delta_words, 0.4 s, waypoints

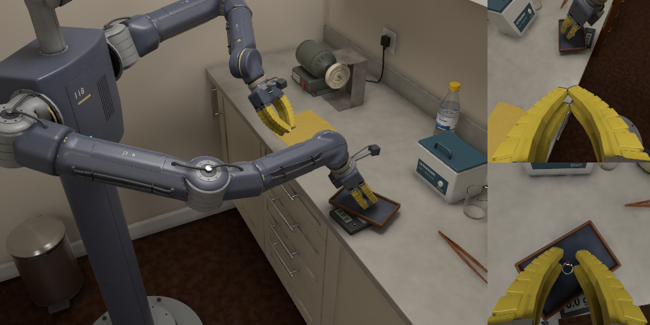R 300 931 1041, 52 85 10, 19 0 -98, 20. L 91 819 1235, 50 76 -41, -64 0 -77, 0. Camera 1854, -3 60 80, 100 5 0

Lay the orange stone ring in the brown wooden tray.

R right 0 tipaway 0 open 21 L right 0 tipaway 0 open 1
